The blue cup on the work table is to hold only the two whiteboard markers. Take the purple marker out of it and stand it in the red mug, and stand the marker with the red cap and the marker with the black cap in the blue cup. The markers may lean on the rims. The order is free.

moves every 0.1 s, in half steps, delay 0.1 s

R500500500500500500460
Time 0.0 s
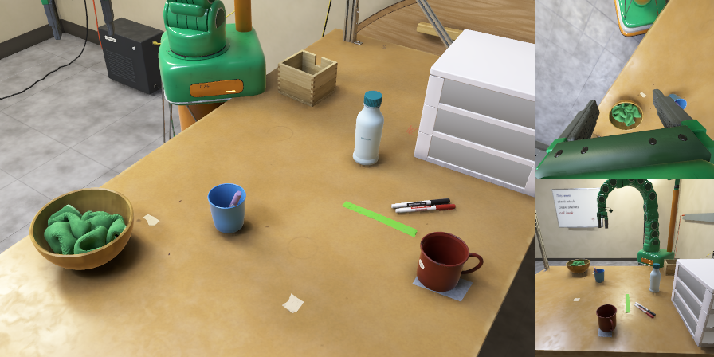C539 R410614510500600500599500515094e430517568

R513508491500500500460
R532516476500498500460
R554526461502496501466
R568534449506492502500
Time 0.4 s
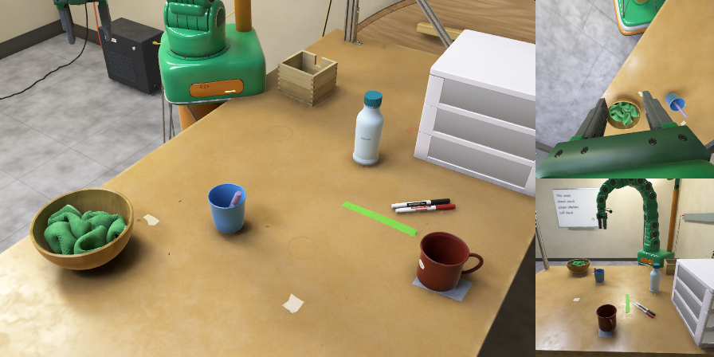C539 R416617505499600500599500517047e434519563

R577538443506488502500
R579540439506488502500
R580542438505488503500
R583540437505486503500
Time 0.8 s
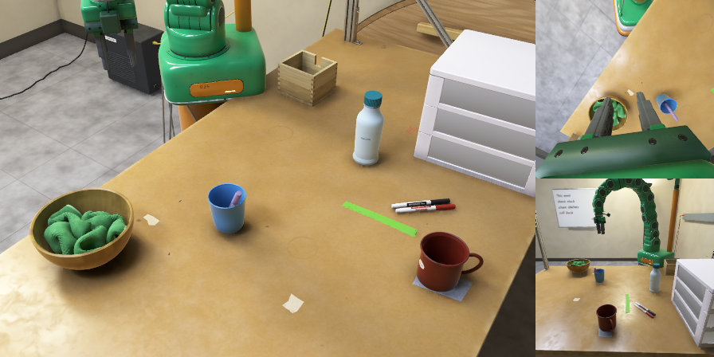C539 R433626492497600506597501525042e446526547

R582542439506486502500
R582540436504486500500
R582540436504486500500
R582542439506488502500
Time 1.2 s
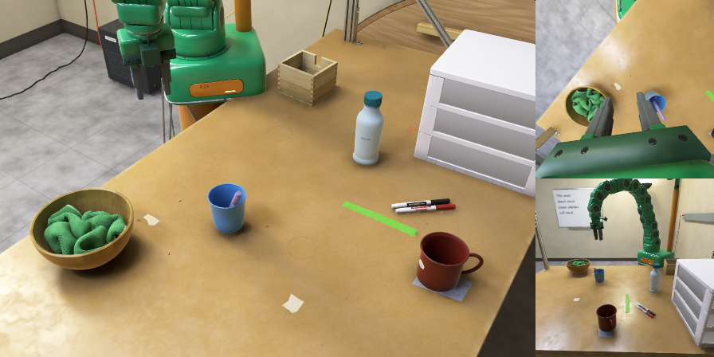C539 R451635479494599511593501535042e458536531

R582540439506488502500
R580542438504486500500
R582540436503486502500
R580544438506486502500
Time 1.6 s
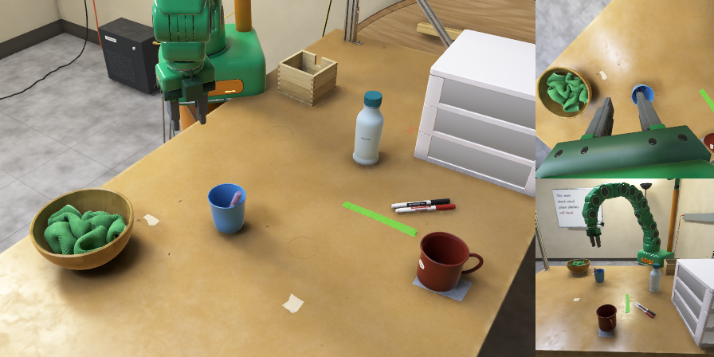C539 R468644466491598516590501544042e469548516

R579544439504486500500
R573544442504488500500
R563550450503490502500
R548560466502492501500
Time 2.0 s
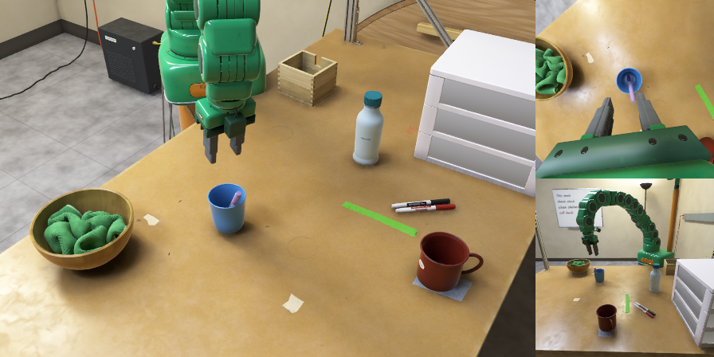C539 R484653454487597520585500552042e478564503

R529558481
R510542492
R501520498
R499506502500500500500
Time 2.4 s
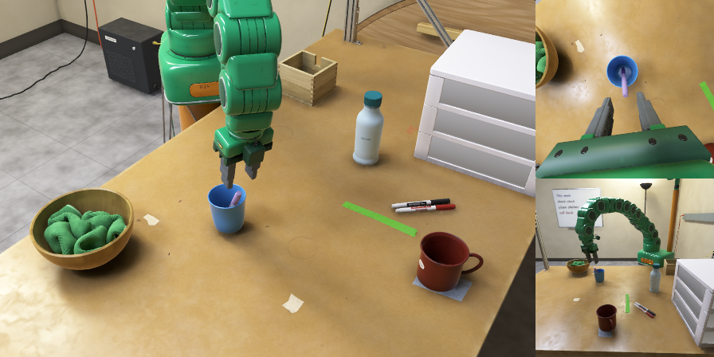C539 R488663451487597519584500554042e481571499

hold
hold
hold
R496520502
R495544504
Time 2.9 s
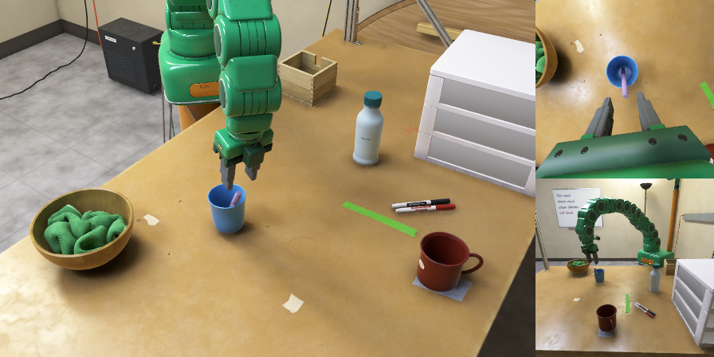C539 R488664451487597520584500554042e481572499

R493558507501498498500
R495558508
R495546508
R495534508
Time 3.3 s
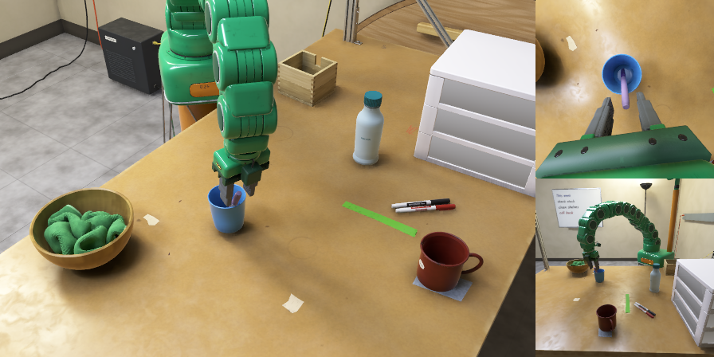C539 R486676453487597520584499555042e481578498

R498518503
hold
R500498500
R498498499499500502460
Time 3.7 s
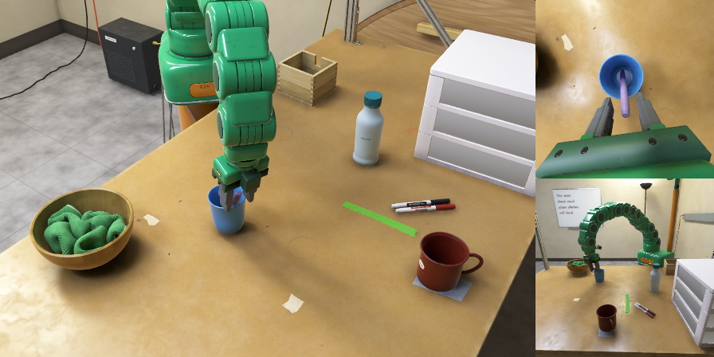C539 R486679454488597520584500555042e481579498

R500498500500500500460
R500500500500500500460
hold
hold
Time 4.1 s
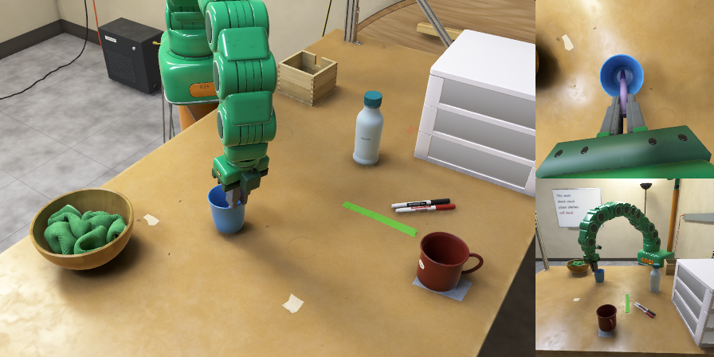C539 R486679454487597520584500555012e481579498

hold
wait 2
R503472495
R508444488
R514422483498500499500
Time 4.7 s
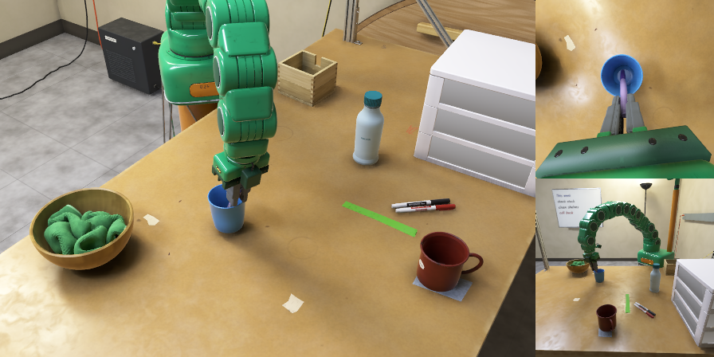C539 R487673452487597519584500555012e481576498

R519410481499498497500
R535406479494494491500
R552416481490490486500
R574438481484486480500
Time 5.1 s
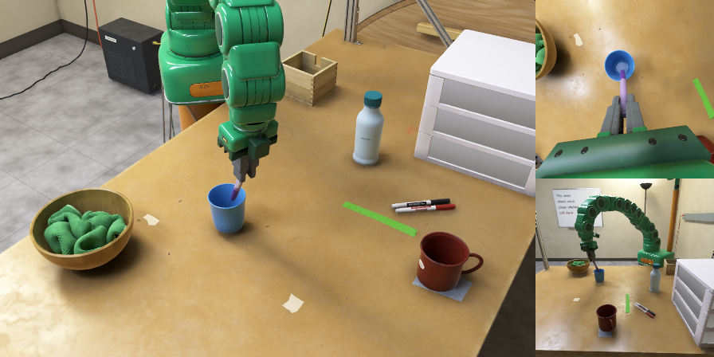C539 R494654448492599514581498558012e482567501

R588464481482482476500
R596480483481480474500
R596486483478480472500
R595490485478482472500
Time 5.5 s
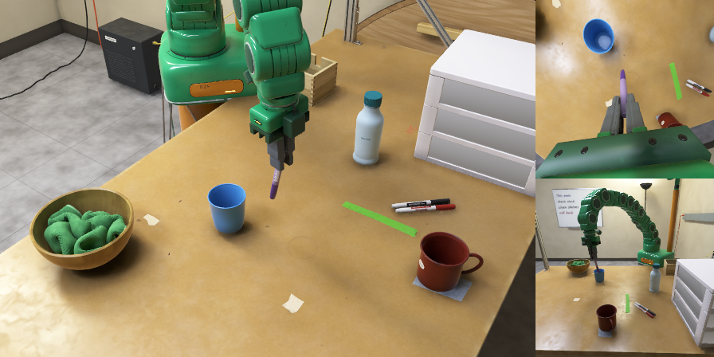C539 R514648444509600501571493570012e486562506

R593492484478482474500
R594494480478480474500
R593498481478480472500
R591502480478482472500
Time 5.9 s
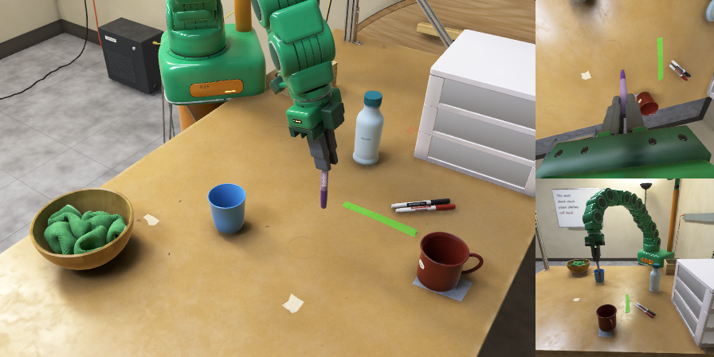C539 R533647440528595488559492580012e490561508

R591502480478482474500
R590504479478482474500
R591504477478480472500
R593506477478480472500
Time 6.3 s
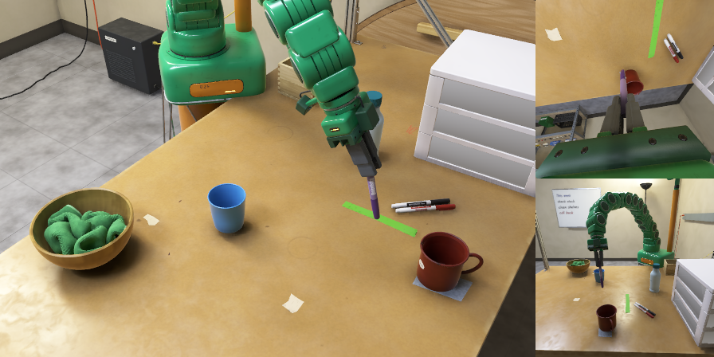C539 R553647436548586480546495589012e494566507

R590510475478482474500
R584516476484488480500
R569522478490492486500
R545524486
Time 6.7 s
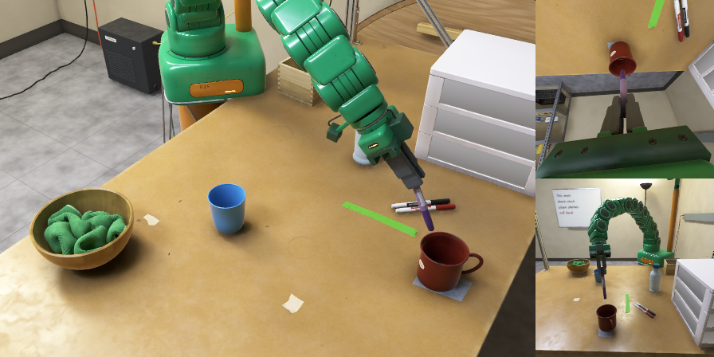C539 R570650430561576477536499593012e500575503

R519520496
hold
R500504500498500499500
hold
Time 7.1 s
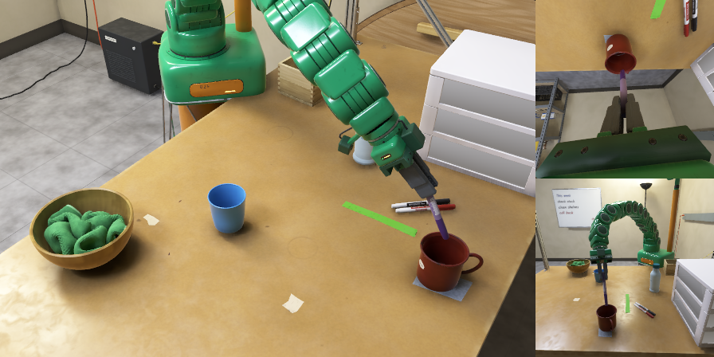C539 R573653430562574476536500593012e501578502

hold
R499522497
R502546494
R509568494
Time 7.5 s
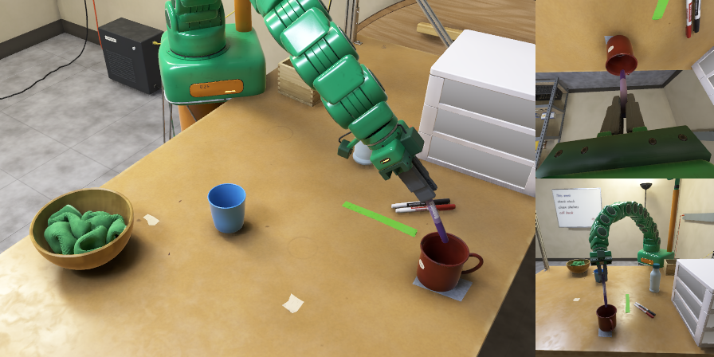C539 R573658429563574476536500593012e502581501

R513578494
R515576495
R514560497
R509542497
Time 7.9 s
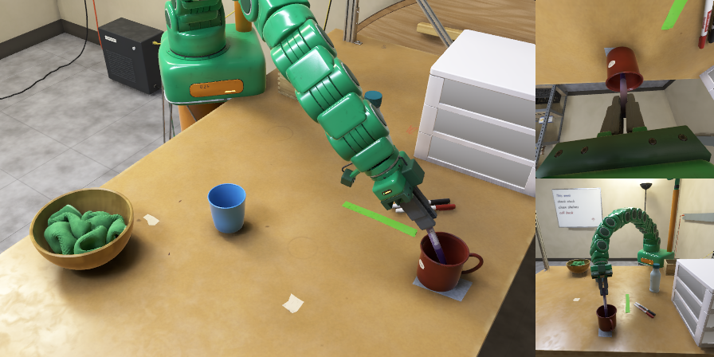C539 R576673428563574476535500593012e505592498

R507532497500502500516
R503518499
R500506500500500500500
hold
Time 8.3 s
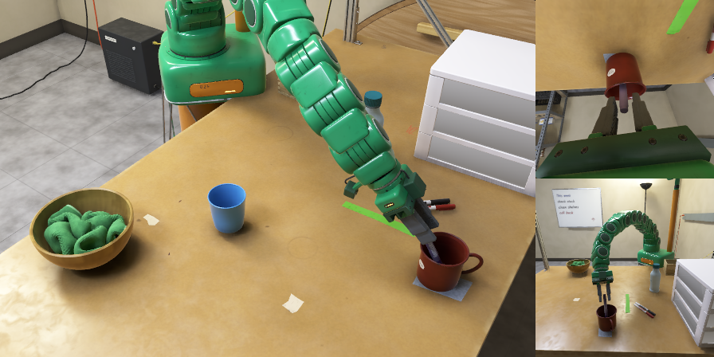C539 R577677427562574476536500593028e506595497

hold
hold
hold
R492476505
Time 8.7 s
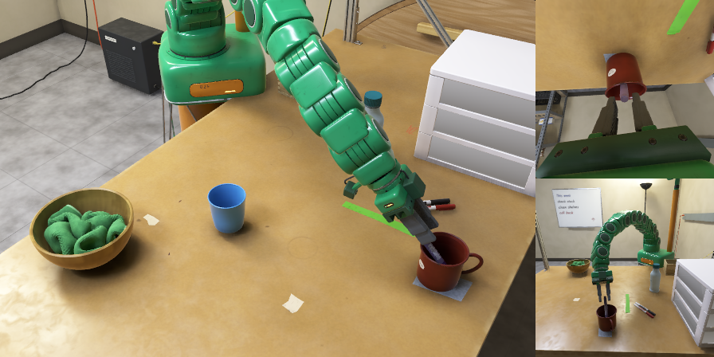C539 R577677427562574476536500593028e506595497

R482450513
R476434530501494503500
R479434551502486508516
R491462577503478514500
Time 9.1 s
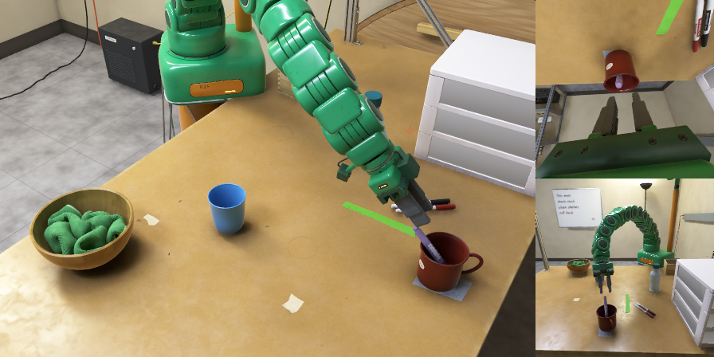C539 R572665434562576478532501595035e503583502

R503502599503474518500
R512524607504470519500
R517536606504468519500
R517548603506468520500
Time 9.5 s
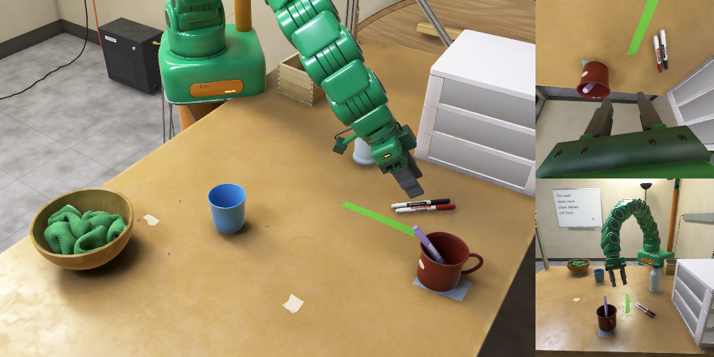C539 R574669455555583492512502599044e508576510

R516550593504470519500
R514552571502474516500
R511554545501480513500
R508542524
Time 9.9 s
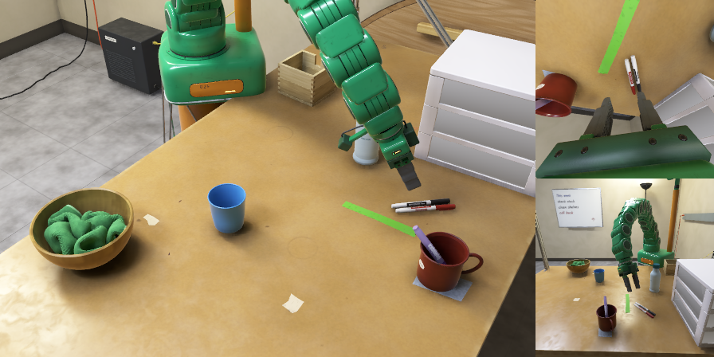C539 R577680471545589502494501600044e517579515

R503524509502496504500
R501510503
hold
R500500500
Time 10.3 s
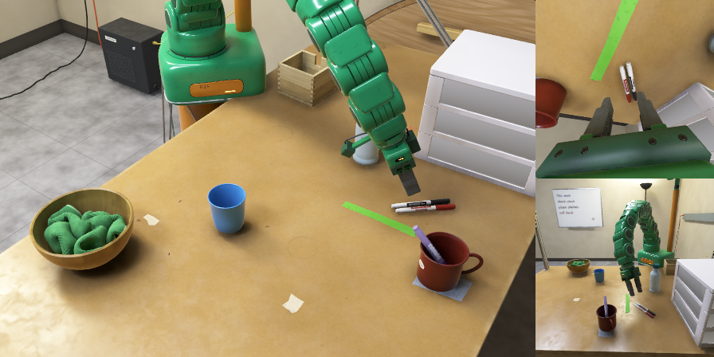C539 R578684472543590504492500600044e518582514

hold
R500502500500500500474
R504520498
R508540495
R509554497
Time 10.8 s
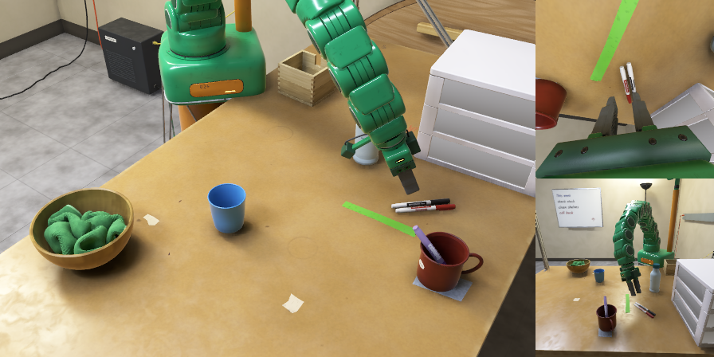C539 R578687471543590504492499600018e519586513

R511558498498500499500
R509552497
R507542500
R503530502
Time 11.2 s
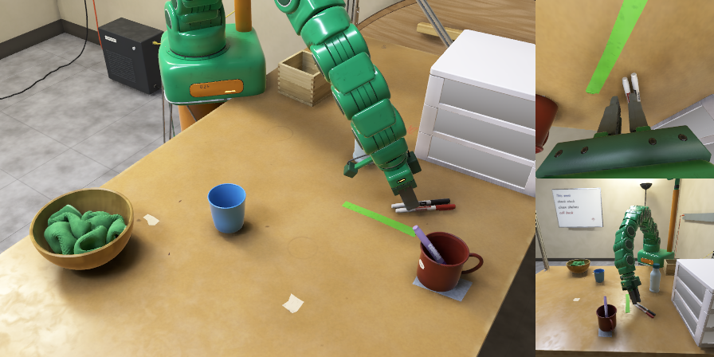C539 R580699471543590504492500600018e521594510

R502520501
R500510500
hold
hold
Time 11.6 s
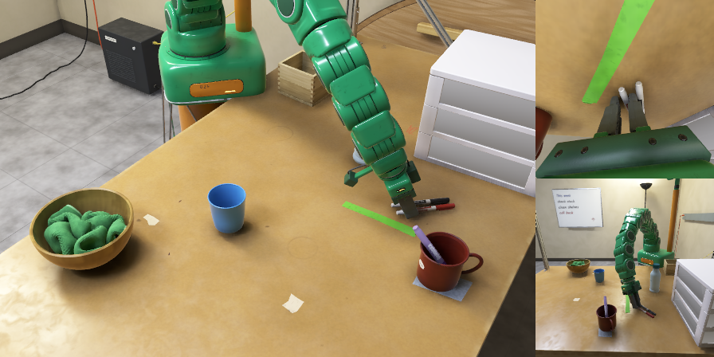C539 R581703471544590504492500600018e522596510

R501498498500500500482
hold
hold
hold
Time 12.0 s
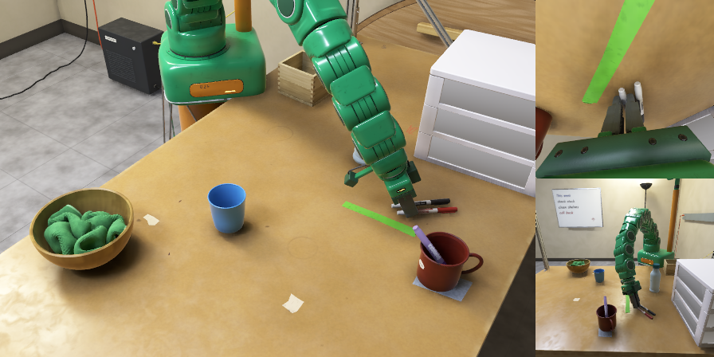C539 R581703471543590504492500600010e522597510

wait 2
R490474501
R474450500499500502500
R446440496501500510500
R418444495503502518500
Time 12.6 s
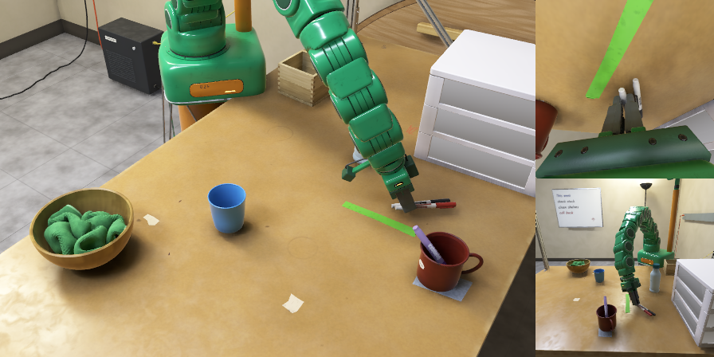C539 R577696471543590503492501600009e518588512

R399444495501504529500
R393446493502504537500
R392450495502504542500
R394448494502504542500
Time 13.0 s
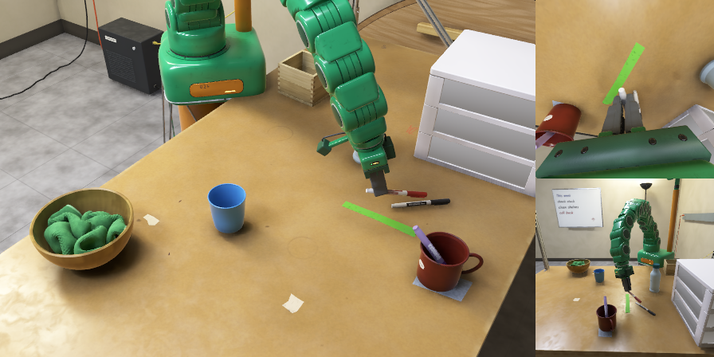C539 R556684469523597503495499600009e513576516

R396446495502504542500
R398448492502504542500
R400452493502504542500
R402454494502506542500
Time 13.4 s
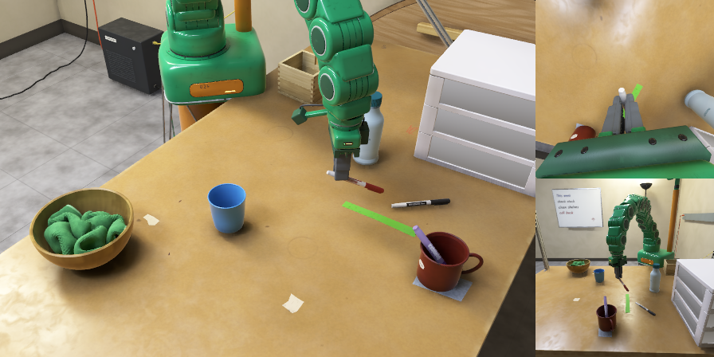C539 R534672468495600503498497600009e512569519

R406454494502506542500
R407454493502504542500
R409456494500504540500
R411458490500506540500
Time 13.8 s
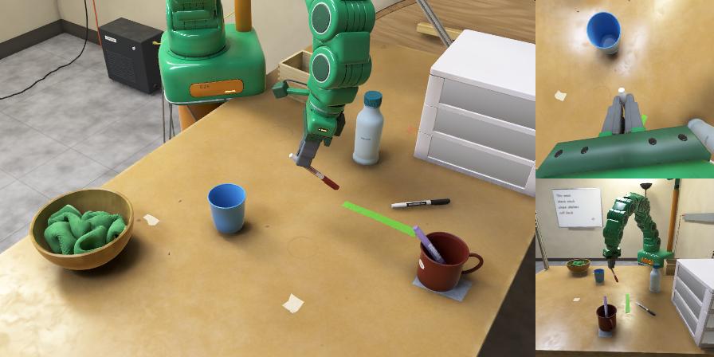C539 R515662467466594504502497600009e511568520

R413460492502506542500
R414462493501504543500
R414464493501504543500
R416466491500506540500e510522485
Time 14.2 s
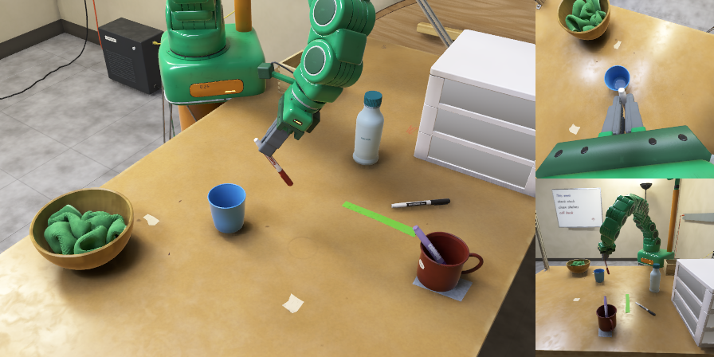C539 R496654466441580506507498600009e512572519

R412470489500506538500e511512483
R412476493501504536500e504516486
R426494493501502524500
R446512496500500514500
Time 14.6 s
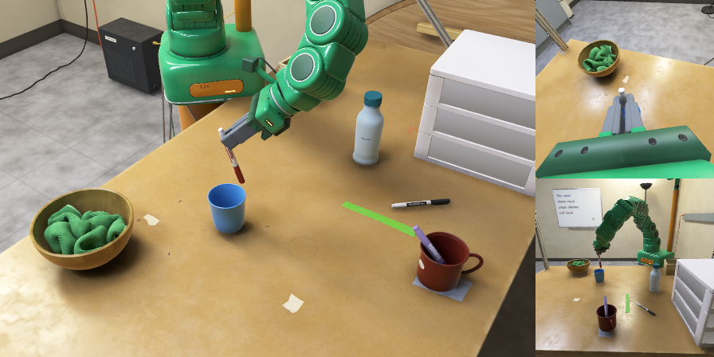C539 R478649464423563508511500599009e511575515

R471514498
hold
hold
hold
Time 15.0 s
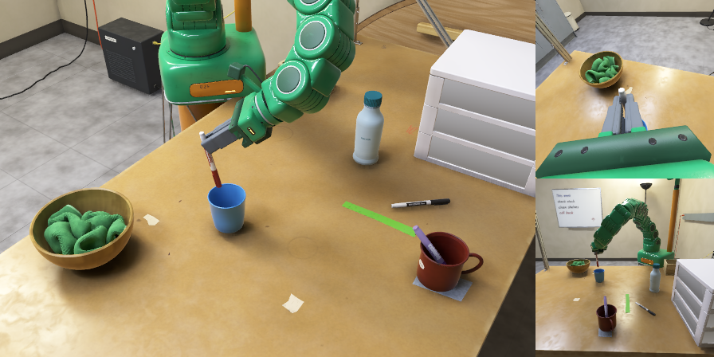C539 R473651463421560508510500599009e511577515

R500522500
R503550499
R503572499
R506584499
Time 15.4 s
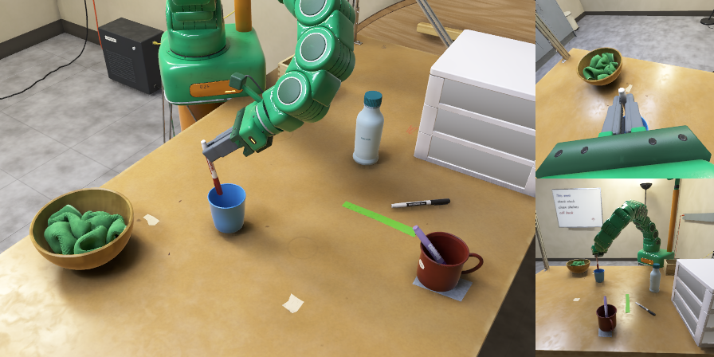C539 R473660463420560508511500599009e511583513

R504580500
R503564499
R500546500
R500534500501500498517
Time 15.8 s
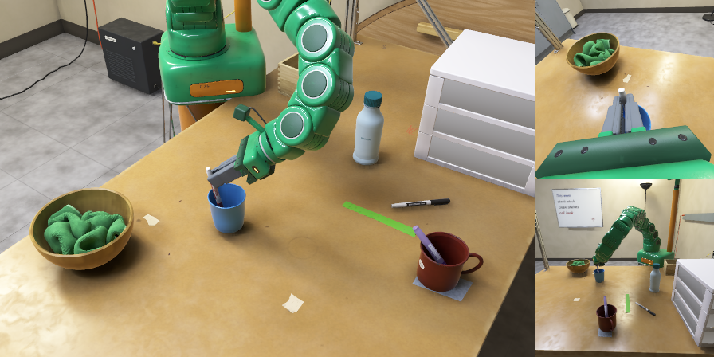C539 R474674463420560508511500599009e512593509

R502518501
hold
hold
hold
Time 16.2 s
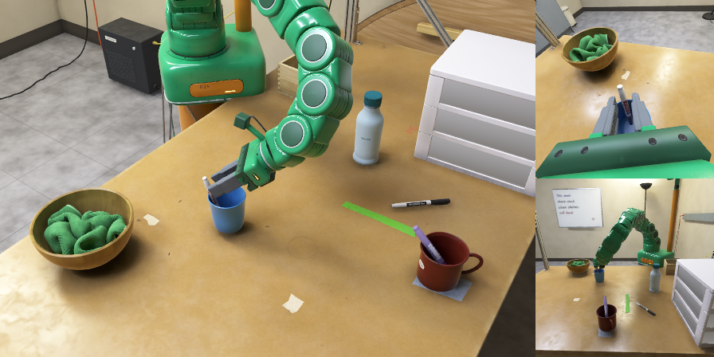C539 R474677463421560509511499599026e512594509

hold
R516480498
R537460498498500499500
R564454501499500494500
R581460504501498487518
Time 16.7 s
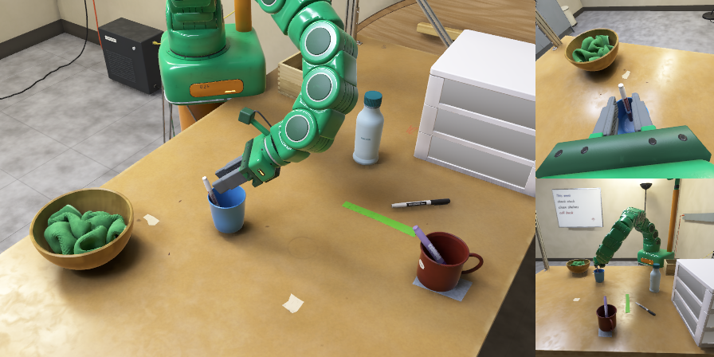C539 R480671463421561508510500599026e515590511

R587478508502496475500
R586496510500496467500
R585508512500496462500
R585510512500494462500
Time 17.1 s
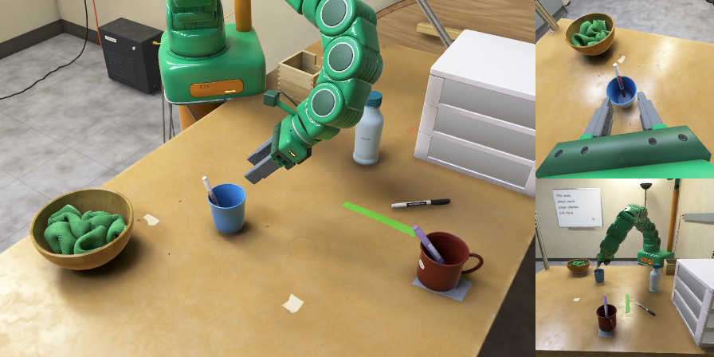C539 R498668464434575506508498600044e518582514

R584510514500494462500
R584512514499496461500
R583512515502496461500
R586512515502494461500
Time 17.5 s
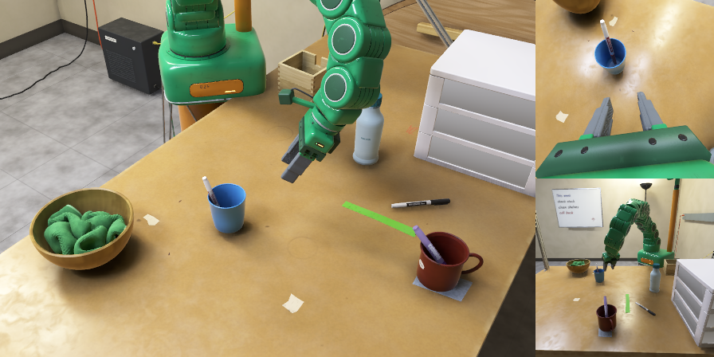C539 R516670467457590504503497600044e518575517

R587510513500494462500
R587508513499496461500
R586508515500496460500
R584508514502494461500
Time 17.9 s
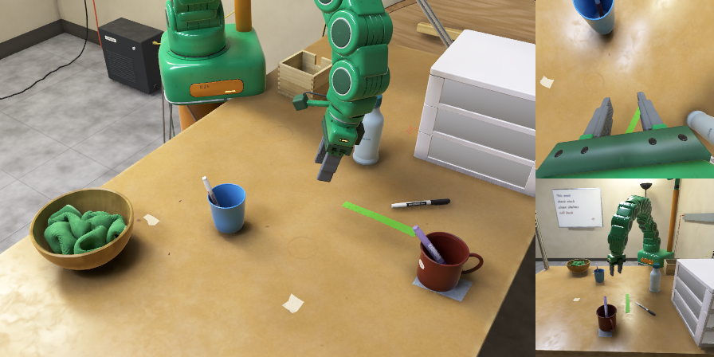C539 R535672470483598503498496600044e517571519

R587508513502494461500
R586506515502496461500
R586506515499496461500
R585508516499494461500
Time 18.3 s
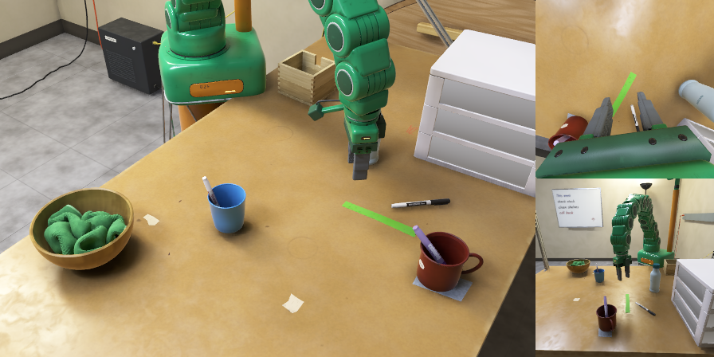C539 R553674472511599504494497600044e516570519

R586512515500494460500
R582518512500496462500
R570532514501496469500
R555542511500498478500
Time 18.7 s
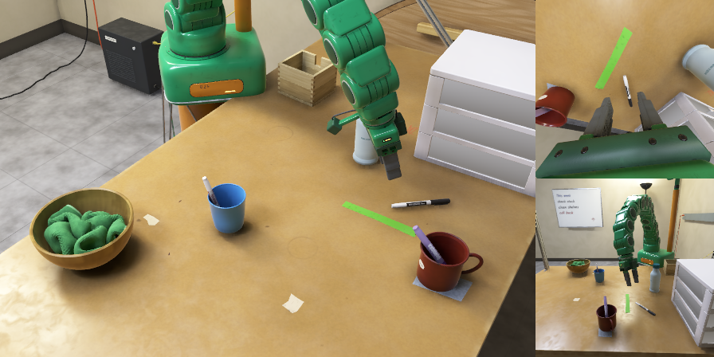C539 R571677475536593505489499599044e515574517

R531538508500498488500
R512524503
R503510499499500497500
hold
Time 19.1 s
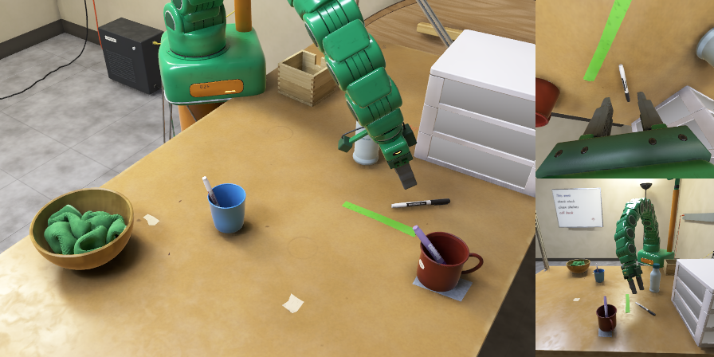C539 R577684476543590505488500599044e516579515

R500500500
hold
R500504500500500500486
R502520501
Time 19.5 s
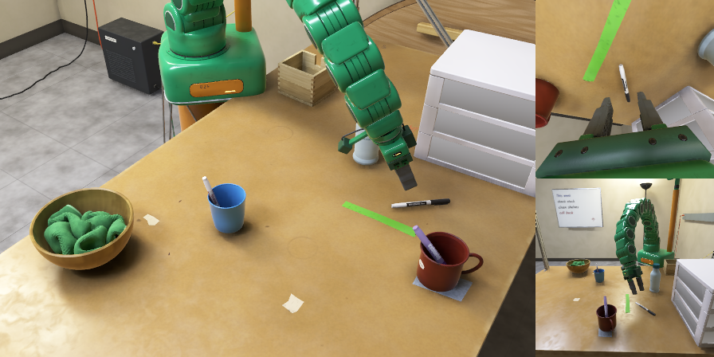C539 R577684476543590505488500599042e516580515

R506540502500502500500
R509556501
R508562503500502500500
R506556502
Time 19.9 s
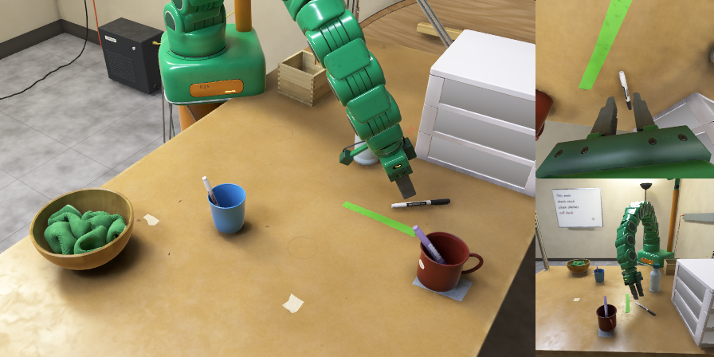C539 R578695476543590505489500599030e519588513

R504542500
R504528500
R503518499
R500510500
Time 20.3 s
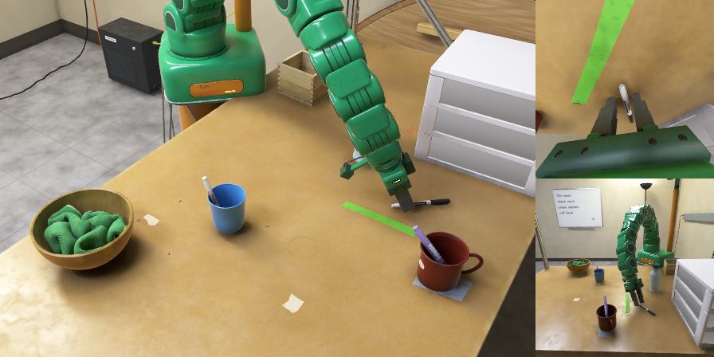C539 R579702476544590505489500599030e521593512

hold
hold
R500500500500500500470
hold
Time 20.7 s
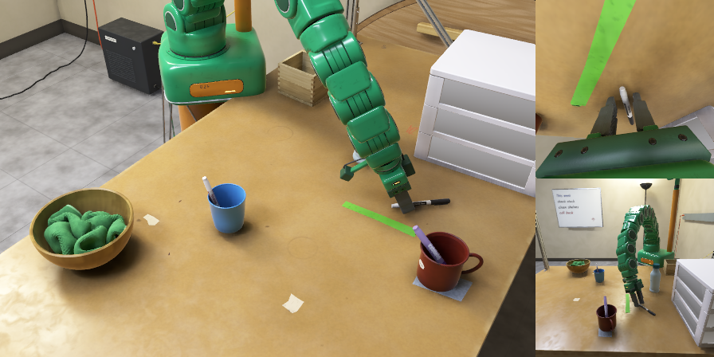C539 R579703476544590504490500599025e521593512

hold
hold
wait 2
R489474498
R474450495499500502500
